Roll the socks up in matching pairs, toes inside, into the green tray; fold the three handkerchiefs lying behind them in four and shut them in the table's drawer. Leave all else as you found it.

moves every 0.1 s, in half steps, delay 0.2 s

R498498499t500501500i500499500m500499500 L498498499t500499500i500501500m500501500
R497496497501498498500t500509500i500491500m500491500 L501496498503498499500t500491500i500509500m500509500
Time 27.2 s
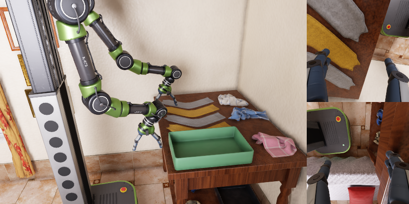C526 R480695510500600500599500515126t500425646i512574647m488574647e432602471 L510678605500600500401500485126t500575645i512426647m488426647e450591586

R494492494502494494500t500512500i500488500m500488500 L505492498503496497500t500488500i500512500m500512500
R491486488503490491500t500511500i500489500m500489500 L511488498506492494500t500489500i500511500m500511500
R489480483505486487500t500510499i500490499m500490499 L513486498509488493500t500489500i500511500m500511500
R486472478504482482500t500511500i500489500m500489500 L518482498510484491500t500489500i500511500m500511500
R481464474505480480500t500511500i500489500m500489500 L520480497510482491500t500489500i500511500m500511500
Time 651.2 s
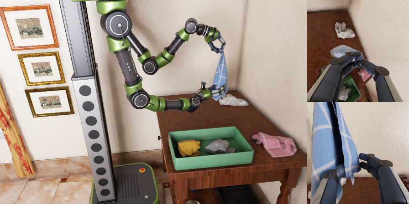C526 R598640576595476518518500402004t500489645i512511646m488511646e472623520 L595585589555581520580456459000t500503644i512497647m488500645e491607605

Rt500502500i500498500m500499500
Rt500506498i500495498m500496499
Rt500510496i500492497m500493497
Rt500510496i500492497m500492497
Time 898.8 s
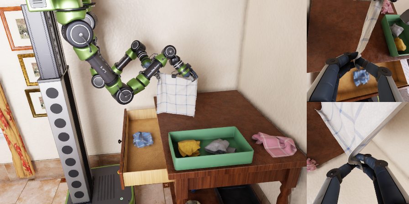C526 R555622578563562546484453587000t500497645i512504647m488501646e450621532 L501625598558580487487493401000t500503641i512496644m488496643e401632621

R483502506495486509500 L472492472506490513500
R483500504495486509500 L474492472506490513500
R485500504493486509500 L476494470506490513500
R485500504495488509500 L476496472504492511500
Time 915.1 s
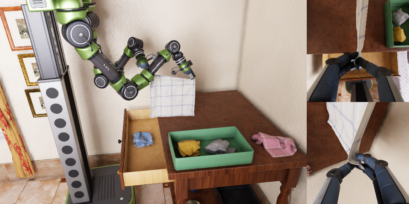C526 R552622582547574548476458587000t500496645i512504647m488500646e456617535 L491622583542591495495497400000t500502641i512496644m488496643e407631618

R500520530 L498522528506498499500
R501528536 L497528534508496499500
R500532542502500500500 L496532540508496499500
R499536548 L497538546510496499500
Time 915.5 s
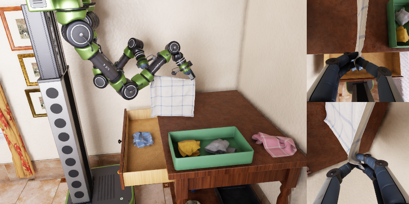C526 R552624585547574548476458587000t500496645i512504647m488500646e456617536 L491624586542591497496499400000t500502641i512496644m488496643e406631618

R499538550 L497540548510496499500
R501542551500500502500 L497542550510496499500
R501542551 L497544550510494499500
R501544551500500500500 L497544550510494499500
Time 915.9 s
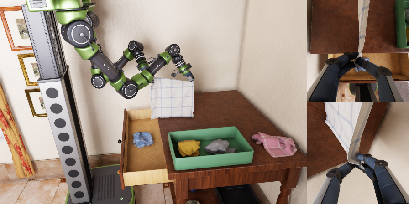C526 R553630593547574549477457587000t500496645i512504647m488500646e456617539 L491630593542591502498503400000t500502641i512496644m488496643e402632620

R499544550 L497546550510496499500
R499546548 L497548550510496499500
R499546546502500498500 L497548550510496499500
R499546546 L497548548510496499500
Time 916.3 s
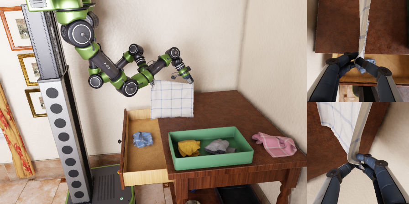C526 R553637601546574549477457587000t500496645i512504647m488500646e456616542 L491637601542591508500508400000t500502641i512496644m488496643e396632621

R499546546 L497548548510496499500
R501546549 L497548548510496499500
R499546548502498500500 L497548550510496499500
R499544550 L497548550510496499500
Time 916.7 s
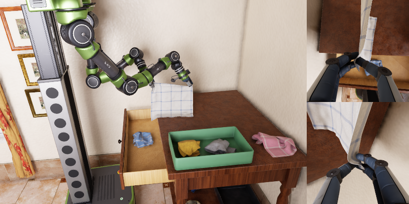C526 R553644608546574549477456587000t500496645i512504647m488500646e456614544 L491644608542590513502513401000t500502641i512496644m488496643e392632621

R499544548 L496546552510494499500
R499542550502498498500 L496544552508496499500
R499540550503498496500 L496542552508496499500
R498540552 L498542554508496499500
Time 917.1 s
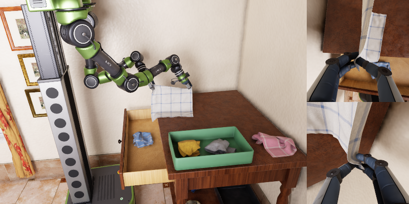C526 R553652616546574550476456586000t500496645i512504647m488500646e457612548 L492651616541589518505518402000t500503641i512496644m488496643e388632620

R500538555503500494500 L498540554508496499500
R500538555503500494500 L498540556508496499500
R500536553 L496540554508496499500
R498534552503498494500 L496538554508496499500
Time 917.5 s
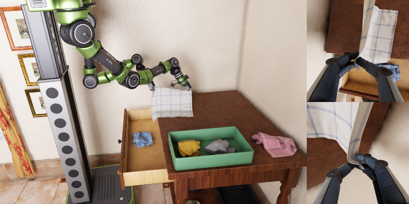C526 R553658625547572551475455586000t500496645i512504647m488500646e458609553 L492658624541588522506521403000t500503641i512496644m488496643e386631620

R499532550 L496534552508496499500
R497528544 L497530546
R498524540501498496500 L496526542506498499500
R499518532 L495522534
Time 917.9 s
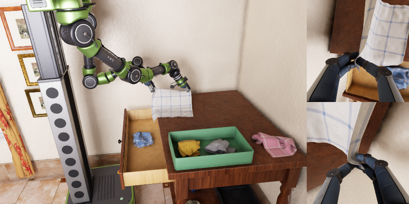C526 R553664633548570552473455585000t500496645i512504647m488500646e460604558 L492664633541587526508525404000t500503641i512496644m488496643e385631619

R500514524 L496516528504498501500
R500508514500500498500 L495510518
hold
L496502501502500500500
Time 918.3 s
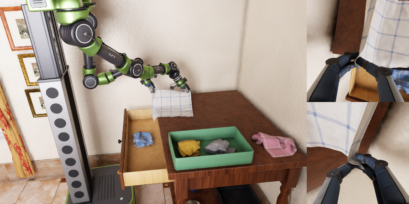C526 R553667639548570553472455585000t500496645i512504647m488500646e463598564 L492667638541587528509527404000t500503641i512496644m488496643e385631618

hold
hold
hold
hold
R498498490 L495502493
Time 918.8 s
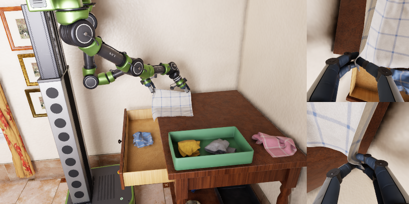C526 R553667639548570553472455585000t500496645i512504647m488500646e464596565 L492667639541587529509528404000t500503641i512496644m488496643e385631618

R497498481502500500500 L494502487502500500500
R496500469502500502500 L493504479
R498502461501500504500 L494504471504498499500
R497506453 L493506465
R496508447501500506500 L494510459504498499500
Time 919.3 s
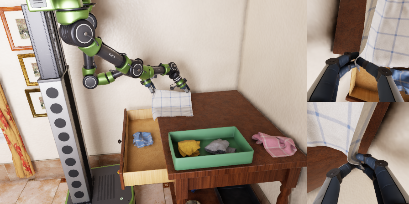C526 R553668638548570553472455585000t500496645i512504647m488500646e462598563 L492668638541587529509528404000t500503641i512496644m488496643e385631618

R494510445501502506500 L492512456
R494512445501502506500 L493514454504500499500
R496514445501500506500 L493516454504500499500
R496516447501500506500 L493518454504498499500
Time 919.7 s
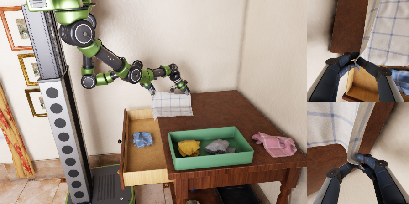C526 R553669631546571553474453585000t500496645i512504647m488500646e460604557 L491669632541586531511530405000t500503641i512496644m488496643e382631619

R497518449503498507500 L495520455504498499500
R497520451503498507500 L494522457504498499500
R497524453505498507500 L494524457506498499500
R497526455505498507500 L494526459
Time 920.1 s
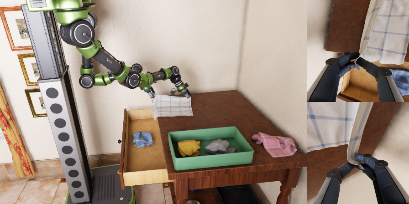C526 R552672623543572554476452584000t500496645i512504647m488500646e459609552 L491672626541585534511532406000t500503641i512496644m488496643e380631620

R496528457505498507500 L494528459506498501500
R498530459505498507500 L494530459504498501500
R498532459505498507500 L494532459504498499500
R498532461505498507500 L496532461504498499500
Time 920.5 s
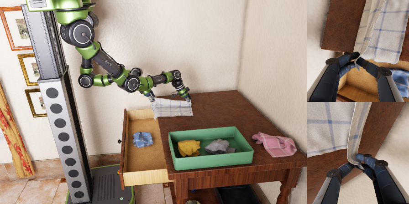C526 R552675616540573556477449583000t500496645i512504647m488499646e458612547 L490676619541584536512534407000t500503641i512496644m488496643e379631622

R498534461505498507500 L495534463506498499500
R497534463505498507500 L495534463
R497534467505498507500 L495534467506498499500
R498530471503498507500 L496530471
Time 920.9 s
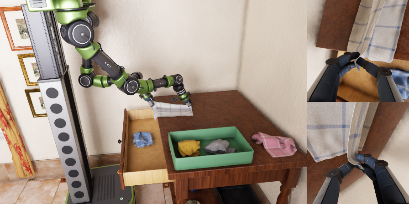C526 R551681610537573558478446581000t500496645i512504647m488499646e457614543 L490681613540583539514537408000t500503641i512496644m488496643e380631624

R497524477503498507500 L497526477504498501500
R499520482 L499520482
L498512488
hold
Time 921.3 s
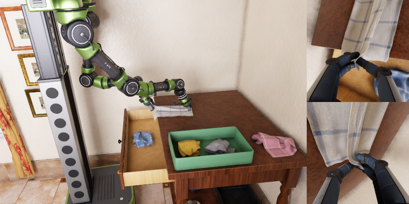C526 R551686605533573560479443580000t500496645i512504647m488499646e458615541 L489686609540581542515540409000t500503641i512496644m488496643e381631625

hold
hold
hold
hold
R498498498
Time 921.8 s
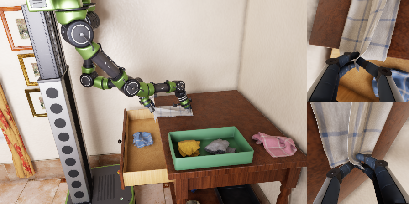C526 R551688604532573561480443579000t500496645i512504647m488499646e458615540 L489688607539582542515540410000t500503641i512496644m488496643e382631625

R500500498
hold
hold
R498498498
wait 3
Rt500529479m500479486 Lt500480488
R498496500t500523486i500481490m500485491 Lt500487493i500511494m500510495
R498496498t500503496i500498497m500503498 L496498497t500501501i500499500m500499501
R499494496t500497500i500502500m500507501 L497496495t500512504i500491502m500491503
R497496491t500486501i500511500m500517502 L497496493t500517505i500486503m500486504
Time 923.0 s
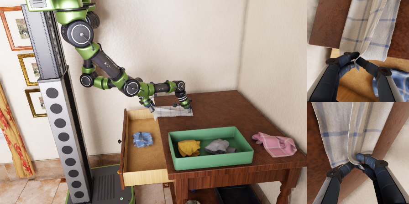C526 R551688604532573561480443579000t500496645i512505647m488500646e458615540 L489688607539582542515540410000t500503641i512496644m488496643e382631625

R498496490t500490502i500506500m500512502 L497496491i500489502m500489503
R498498490t500484501i500512500m500517501 L498498490i500492501m500492501
R499500490t500492500i500507500m500508500 L496500489i500497500m500497500
R503502490t500496500i500505500m500504500 L494502489
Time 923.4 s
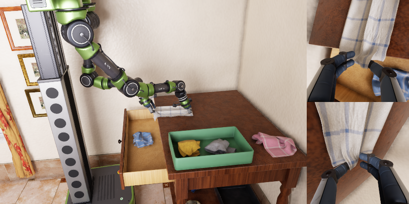C526 R551687603532573561480443579009t500486646i512512646m488513647e458615540 L489688607539581543515540410017t500518646i512484647m488484647e382631625

R506504489i500501500 L489504490
R510502487m500499500 L486504488
R513502484t500499500i500502500m500501500 L482504487t500502500i500498500m500498500
R515500482 L480502485
